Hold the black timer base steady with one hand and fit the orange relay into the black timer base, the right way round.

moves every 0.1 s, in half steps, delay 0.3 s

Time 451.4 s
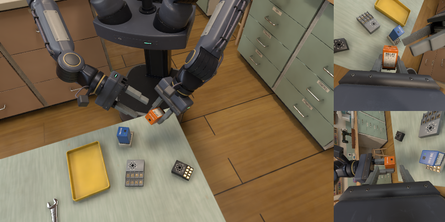C555 R477633345582552475444581482058e395572423 L486644345444581483437473573035e556559414

R534520491
R530516493
R520510495
R510506498498500500460
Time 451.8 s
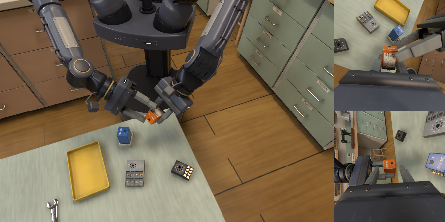C555 R485638343582552475444581482058e401577420 L486644345444581483437473573035e555559414

R502502500498500500460
R500500502500500498460
hold
R500498502500502500460
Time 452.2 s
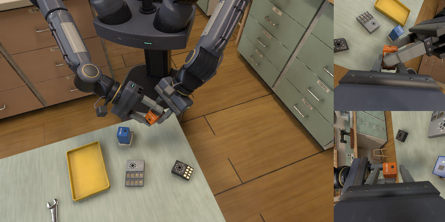C555 R488640341582552475443580482058e404579419 L486644345444581483437473573035e555559414

R500496504500500500465
R500496504500500500500 L498498502500500500518
hold
hold
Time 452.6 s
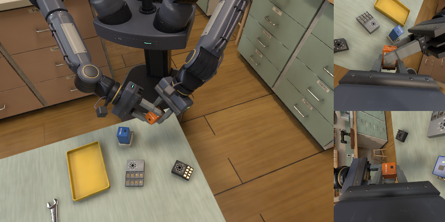C555 R488640341582552475444581482035e404579419 L486644345444581483438472573035e556559414

hold
hold
hold
L502496502
L510484504
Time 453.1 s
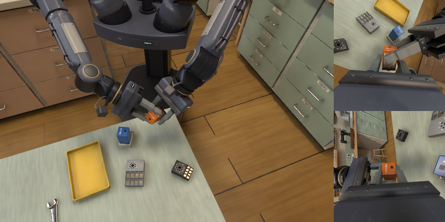C555 R488640342582552475444581482035e404579419 L486644345444581483438472573053e556560414

L520470509
R498498502 L532452513
R498498500498500500500 L538444513500498500532
R494496498490500504500 L536458501494494502500
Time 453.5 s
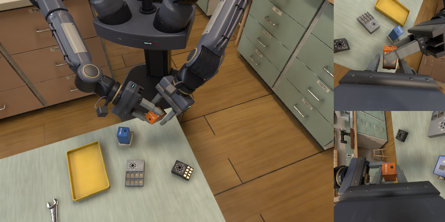C555 R488640341582552475444581482035e404579419 L488641345444581483438472573053e557558416

R488494494480500509500 L533480485488490502500
R484488489469500517500 L531504463482486503500
R483484485461500523500 L536520443474480503500
R481480483455500526500 L537534433470478505500
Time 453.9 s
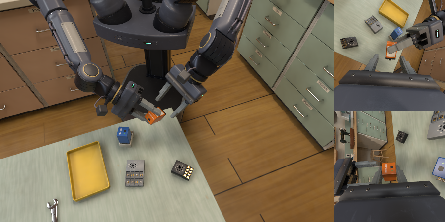C555 R487640340580552471441577476035e403578420 L496633345444580477435475572075e560553423

R479476483451500532500 L537542427468476505500
R479476485455500534500 L531544427468474505500
R479476485455500536500 L529546427466474505500
R481478485461500535500 L522546435468476505500
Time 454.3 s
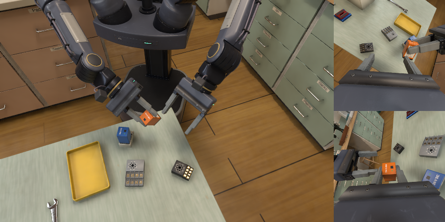C555 R483636337570555454428553455035e401571422 L504640331447571453425486565085e565560421

R482480487465500533500 L518542443472478505500
R484488489473500527500 L510534454478482505500
R486498493479500523500 L503530464482486503500
R490502496485500517500 L497520478486490501500
